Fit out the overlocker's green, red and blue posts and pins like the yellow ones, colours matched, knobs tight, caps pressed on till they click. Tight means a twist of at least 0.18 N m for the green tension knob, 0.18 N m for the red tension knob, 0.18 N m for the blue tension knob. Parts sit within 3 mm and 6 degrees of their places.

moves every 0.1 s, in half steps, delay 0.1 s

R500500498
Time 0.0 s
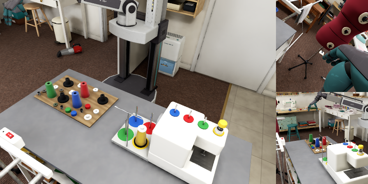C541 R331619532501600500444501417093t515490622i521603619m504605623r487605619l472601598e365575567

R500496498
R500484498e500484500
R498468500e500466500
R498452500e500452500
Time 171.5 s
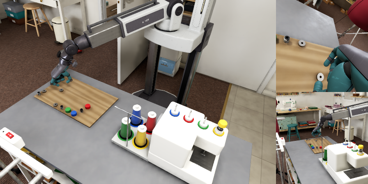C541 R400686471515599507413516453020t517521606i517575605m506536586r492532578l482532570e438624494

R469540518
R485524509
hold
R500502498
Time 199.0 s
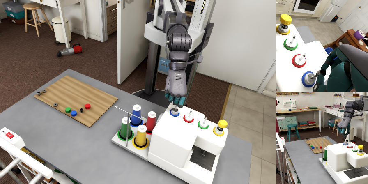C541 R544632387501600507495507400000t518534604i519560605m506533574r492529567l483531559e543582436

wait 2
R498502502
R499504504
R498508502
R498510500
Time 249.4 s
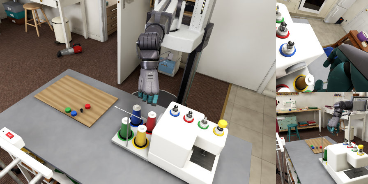C541 R515637394500600510506510401016t517523604i517572605m507536585r492531578l482532569e516586440

R407550539502498502500m500500502l500500501
R406552539502498502500
R406552539502498502500
R406552541502498502500
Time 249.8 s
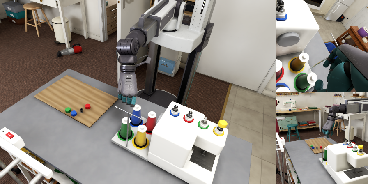C541 R498647401500599511508511401016t517523604i517572605m507536587r492531578l482532570e504592445

R408550541502498502500
R409552539502498502500
R411550538502498502500
R413550538502498502500
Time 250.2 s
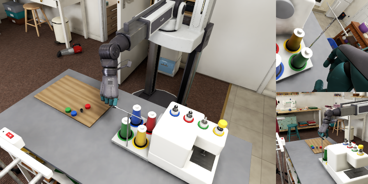C541 R476659410500599512510512401016t517523604i517572605m507536587r492531578l482532570e484604452

R415550538
R417552537502498502500
R421550537
R425550534502498500500
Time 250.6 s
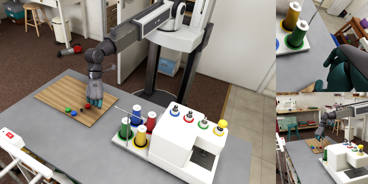C541 R459670418499599513511513402016t517523604i517572605m507536587r492531578l482532570e469613457

R429550533
R431550535500498502500
R435548534
R439550531
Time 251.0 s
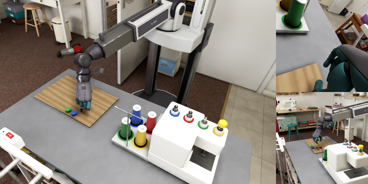C541 R445681426499599513513513402016t517523604i517572605m507536587r492531578l482532570e456622463

R443550531
R452546527
R465536521
R480520512
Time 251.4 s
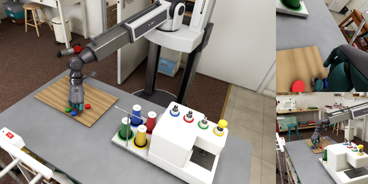C541 R435690431499599513512513402016t517523604i517572605m507536587r492531578l482532570e447630467

hold
R500500500
hold
hold
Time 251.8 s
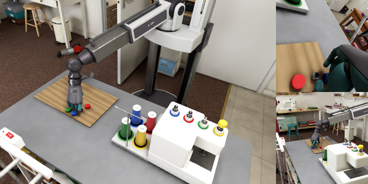C541 R434691432498599513512513402016t517523604i517572605m507536587r492531578l482532570e446631467

hold
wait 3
R500510498t500501500
R500522498t500503499i500497499m500500499r500500499l501500500
R500526498t500501500i500499500m500501500r499500500l500500501
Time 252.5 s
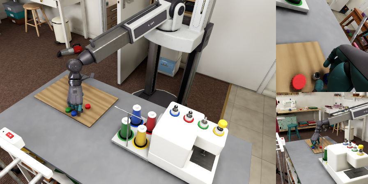C541 R434693432498599513512513402015t517524604i517572605m507536586r492531578l482532570e446633467

R500524500t500501500i500499500
R500522500t500503499i500497499m500499498r500499497l501500499
R500518500t499500500i500499500m499500500r500500499l501500500
R500510500t500502499i500497499m500499499r500500498l501500499
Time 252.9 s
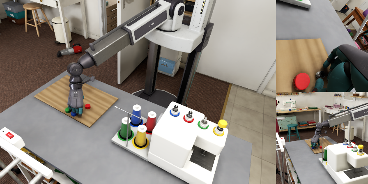C541 R434698432498599513512513402011t517526603i517569604m506536585r491531577l482532569e446637467

R500504500t500499501i500501501m500501502r500500501l500501502
hold
Ri500501501
Rt500501500i500499500
Rt500505500i500495500
hold
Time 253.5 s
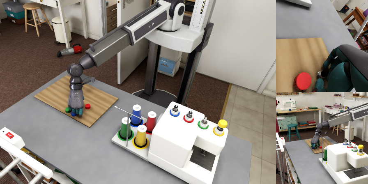C541 R434698432498599513512513402011t517527604i517568605m507536587r491531579l482533571e446637467

Ri501495500
Rt501502500i501495499
Ri501495499
Rt500502500i500495499
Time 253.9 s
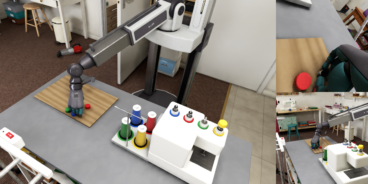C541 R434698432498599513512513402003t518531604i519562605m507537587r491531579l482533571e446637467

Rt500503500i501495499
Rt500502500i500499500
Rt500501498i500498498m500499498r500500498l501500499
Rt500502498i500497498m500498496r500499496l501499496
